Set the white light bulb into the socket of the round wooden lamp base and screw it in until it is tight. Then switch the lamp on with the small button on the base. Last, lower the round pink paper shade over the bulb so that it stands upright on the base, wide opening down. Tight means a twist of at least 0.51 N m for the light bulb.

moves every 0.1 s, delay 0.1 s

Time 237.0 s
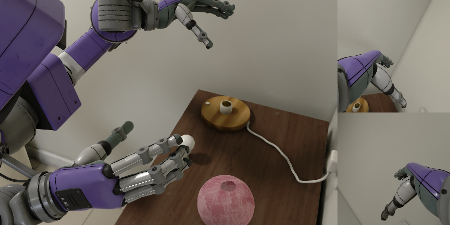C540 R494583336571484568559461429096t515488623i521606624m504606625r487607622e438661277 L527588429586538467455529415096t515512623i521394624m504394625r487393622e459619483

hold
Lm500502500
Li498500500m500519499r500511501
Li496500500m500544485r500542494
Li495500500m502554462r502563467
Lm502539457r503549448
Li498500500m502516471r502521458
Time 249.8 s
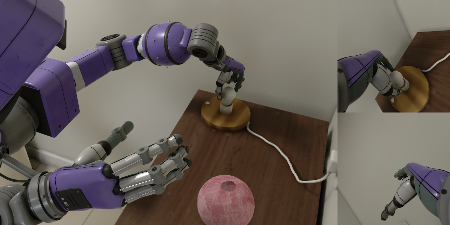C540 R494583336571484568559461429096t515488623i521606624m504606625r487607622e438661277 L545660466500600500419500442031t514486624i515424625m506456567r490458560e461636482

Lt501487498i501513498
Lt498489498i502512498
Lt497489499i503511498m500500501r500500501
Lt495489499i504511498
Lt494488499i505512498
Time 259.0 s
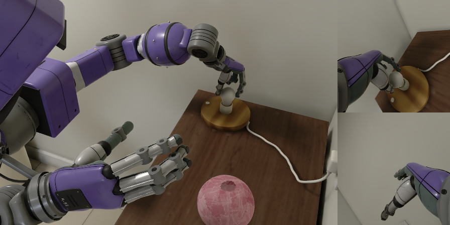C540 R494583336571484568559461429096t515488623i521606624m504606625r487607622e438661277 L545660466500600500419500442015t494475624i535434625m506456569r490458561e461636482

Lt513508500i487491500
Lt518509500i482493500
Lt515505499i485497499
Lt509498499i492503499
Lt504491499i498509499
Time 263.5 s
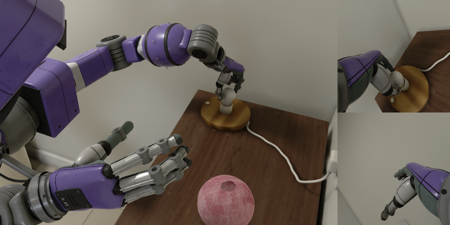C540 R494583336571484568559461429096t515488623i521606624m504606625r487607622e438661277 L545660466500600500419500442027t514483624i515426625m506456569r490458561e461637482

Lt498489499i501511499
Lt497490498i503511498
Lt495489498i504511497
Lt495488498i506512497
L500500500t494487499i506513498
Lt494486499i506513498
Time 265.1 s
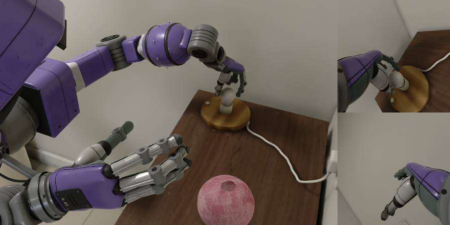C540 R494583336571484568559461429096t515488623i521606624m504606625r487607622e438661277 L545660466500600500419500442023t498480624i531428625m506456569r490458561e461637482

Lt510499499i491502499
Lt505492499i497508499
Lt502488498i500512498
Lt498489499i501512499
Li502511498
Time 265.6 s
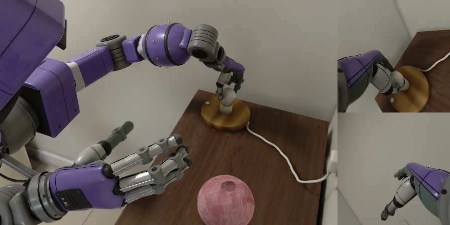C540 R494583336571484568559461429096t515488623i521606624m504606625r487607622e438661277 L545660466500600500419500442025t514482624i515428625m506456569r490458561e461637482

Lt496489498i503511498
L500501500t495488498i505512497
Lt494487499i507512498
Lt494486499i507513498
Lt494485499i505514498
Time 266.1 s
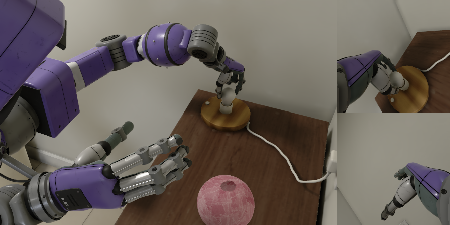C540 R494583336571484568559461429096t515488623i521606624m504606625r487607622e438661277 L545660465500600500419500442022t506480624i523429625m506456569r490458561e461637482

Lt496485499i503514498
Lt499485499i501513497
Lt496497500i503503500
Lt496500500i504499500
Lt496502500i504497500
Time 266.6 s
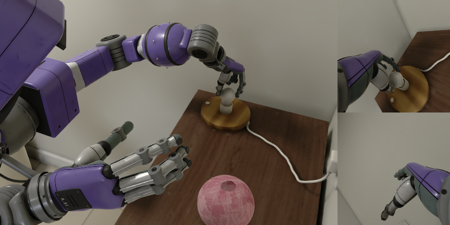C540 R494583336571484568559461429096t515488623i521606624m504606625r487607622e438661277 L545660465500600500419500442015t495475624i533435625m506456569r490458561e461637482

Lt500504500i500495500
Lt508508500i492492500
Lt516509500i485492500
L500500500t518507500i482494500
Lt513502499i488499499
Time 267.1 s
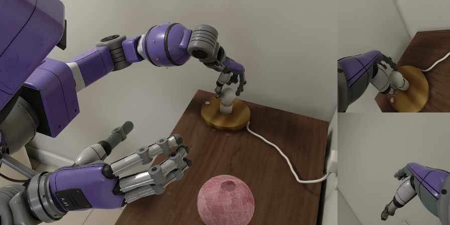C540 R494583336571484568559461429096t515488623i521606624m504606625r487607622e438661277 L545661466500600500419500442028t505483625i524425626m506456569r490458561e461637482

Lt506495499i494506499
Lt502489499i499511499
Lt501488499i501512499
Lt498489498i502511498
Lt497489498i503511498
Lt496489498i505511497
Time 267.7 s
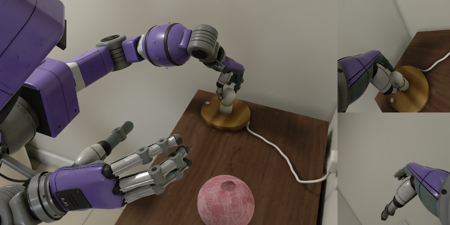C540 R494583336571484568559461429096t515488623i521606624m504606625r487607622e438661277 L545660466500600500419500442025t514481624i515428625m506456569r490458561e461637482

Lt494488498i506512497
Lt493487499i506513498
Lt494485499i506513498
Lt495484499i504514497
Lt497484499i502514497
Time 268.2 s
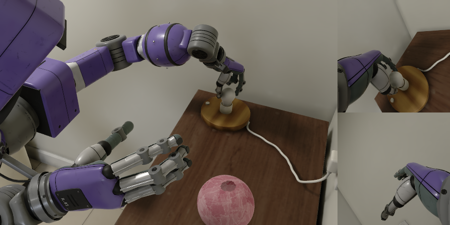C540 R494583336571484568559461429096t515488623i521606624m504606625r487607622e438661277 L545660465500600500419500442021t503479624i526431625m506456569r490458561e461637482

hold
Lt496499500i503501500
Lt495502500i504498500
Lt497503500i502496500
Lt504506500i496493500
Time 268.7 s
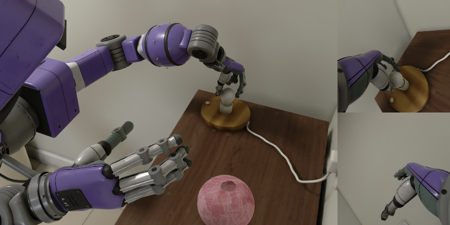C540 R494583336571484568559461429096t515488623i521606624m504606625r487607622e438661277 L545660465500600500419500442015t494475624i534434625m506456569r490458561e461637482

Lt514509500i488491500
Lt519509500i483493500
Lt515504499i485497500
Lt509498499i492503499
Lt504491499i498509499
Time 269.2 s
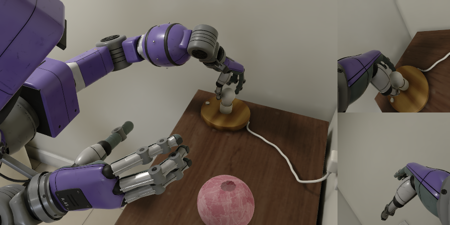C540 R494583336571484568559461429096t515488623i521606624m504606625r487607622e438661277 L545661466500600500419500442030t511485624i518424625m506456569r490458561e461637482

Lt501488499i500512499
Lt498489499i501511499
Li502511498
Lt496489499i504511498
Lt495489498i506512497
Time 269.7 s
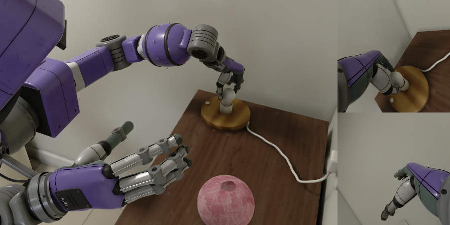C540 R494583336571484568559461429096t515488623i521606624m504606625r487607622e438661277 L545660465500600500419500442024t513481624i516428625m506456569r490458561e461637482

Lt493487498i506512497
Lt493486499i506513498
Lt495485499i505514498
Lt496484499i503514498
Lt499485499i501513497
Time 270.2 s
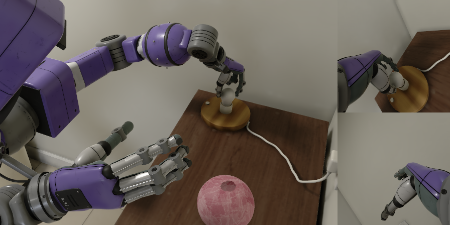C540 R494583336571484568559461429096t515488623i521606624m504606625r487607622e438661277 L545660465500600500419500442018t500477624i529433625m506456569r490458561e461637482

Lt496497500i504502500
Lt496501500i504498500
Lt496502500i503497500
Lt501505500i498495500
Lt510508500i491492500
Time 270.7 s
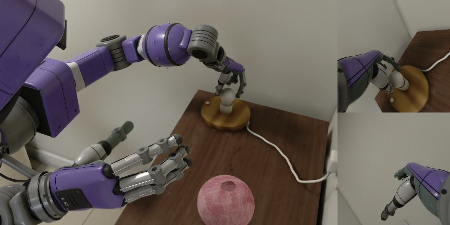C540 R494583336571484568559461429096t515488623i521606624m504606625r487607622e438661277 L545661466500600500419500442017t493476624i536433625m506456569r490458561e461637482

L500500500t517509500i484491500
Lt517507500i483494500
Lt511501499i489500499
Lt506493499i496507499
Lt503488498i500512498
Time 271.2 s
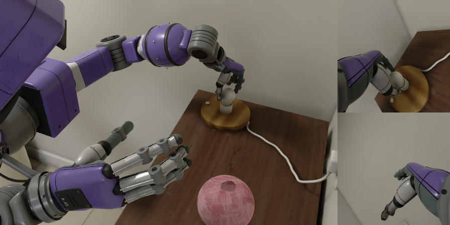C540 R494583336571484568559461429096t515488623i521606624m504606625r487607622e438661277 L545661466500600500419500442029t513484624i515425625m506456569r490458561e461637482

Lt499488499i501512499
Lt498489499i502511499
Lt496489498i503511498
L500501500t495489498i505511497
Lt494488498i506512497
Lt494486499i506513498
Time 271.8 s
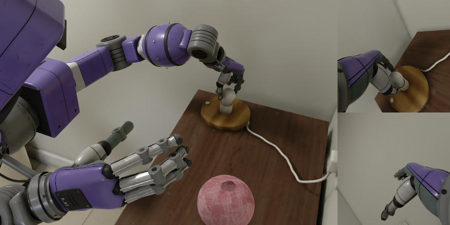C540 R494583336571484568559461429096t515488623i521606624m504606625r487607622e438661277 L545661466500600500419500442024t510481624i518428625m506456569r490458561e461637482

Lt494485499i505513498
Lt496485499i504514498
Lt498485499i502514497
Lt496496500i504503500
Lt496500500i504500500
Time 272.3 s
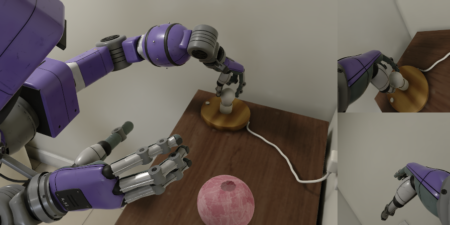C540 R494583336571484568559461429096t515488623i521606624m504606625r487607622e438661277 L545661465500600500419500442015t497475624i531435625m506456569r490458561e461637482

Lt496502500i504497500
Lt499503500i501496500
Lt506507500i494493500
Lt515509500i486492500
Lt518508500i482493500
